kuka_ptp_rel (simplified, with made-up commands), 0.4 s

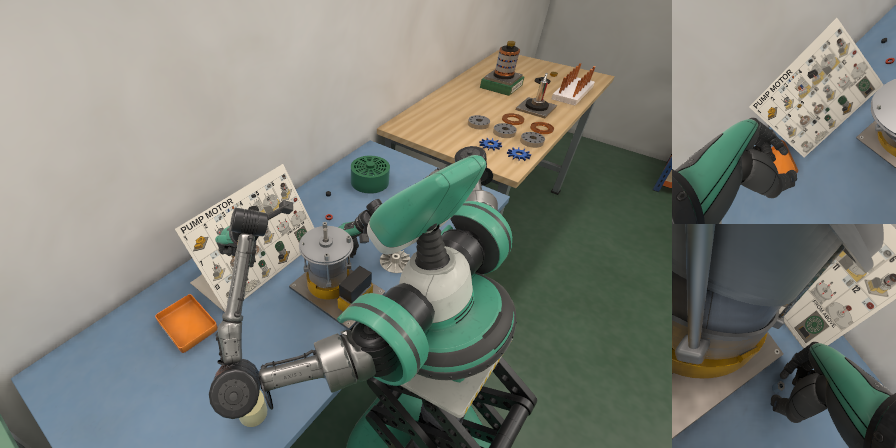R joints 118 64 -115 133 -127 52 -121, 468 -131 21, 0 0 -100, 91 41 0, 15, tips 15 26 124, 15 68 125, 6 44 75, -10 40 66, -21 39 60. L joints 91 60 -32 119 79 -107 38, 473 239 295, -1 0 -100, -99 17 1, 14, tips 15 -27 124, 15 -68 126, 6 -44 74, -10 -40 66, -21 -40 59. Torso joints 148. Base. Camera -197 633 1056, 51 -55 -66, -75 -66 -3

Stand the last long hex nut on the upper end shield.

R: PTP_REL {A1 -1.41, A2 -0.42, A3 -0.45, A4 -0.50, A5 -1.99, A6 -0.69, A7 0.93}
R: GRIP(14.7)
L: PTP_REL {A1 0.01, A2 -0.05, A3 -0.05, A4 -0.06, A5 -0.05, A6 0.01, A7 -0.03}
L: GRIP(14.5)
